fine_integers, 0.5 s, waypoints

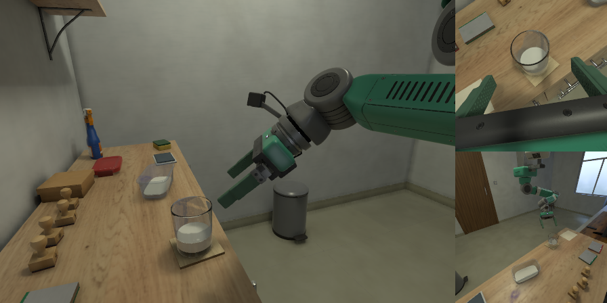R 431 -104 147, 67 -33 -66, -44 -90 0, 110. Base. Camera 563 281 334, -30 -91 -29, -95 32 -3
43058,-10439,14669,26342,-6174,11898,11000,0,0,0

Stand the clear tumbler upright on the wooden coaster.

43086,-10418,17658,26331,-6169,11902,11000,0,14,0
